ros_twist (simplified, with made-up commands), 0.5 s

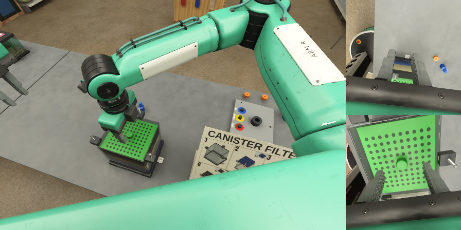R 391 77 197, -1 -1 -100, 89 -46 0, 66. L 471 332 316, -1 0 -100, 88 -48 -1, 28. Base. Camera 125 -11 634, 55 -11 -83, -19 -98 0

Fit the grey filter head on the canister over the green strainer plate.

right_twist: {linear: {x: 0.008, y: -0.240, z: 0.030}, angular: {x: 0.00, y: -0.01, z: -0.04}}
right_gripper: {position: 0.066}
left_twist: {linear: {x: 0.000, y: -0.001, z: 0.000}, angular: {x: 0.00, y: 0.00, z: 0.00}}
left_gripper: {position: 0.028}
cmd_vel: {linear: {x: 0.000, y: 0.000}, angular: {z: 0.000}}
